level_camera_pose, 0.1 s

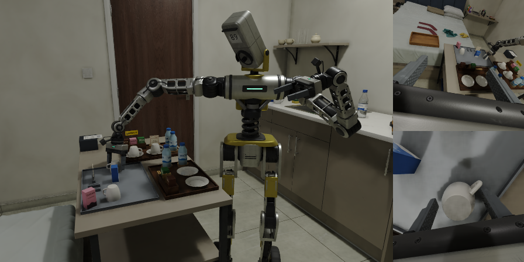R -429 555 1339, -9 98 -19, -89 1 45, 80. L 326 141 1028, -95 29 -11, -14 -7 99, 110. Base. Camera 587, 0 26 96, 100 1 0
R393639585491598481411501545080 L581535507405529489486493599110 B500500500

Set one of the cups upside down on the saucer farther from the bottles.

R393639585491598481411501545051
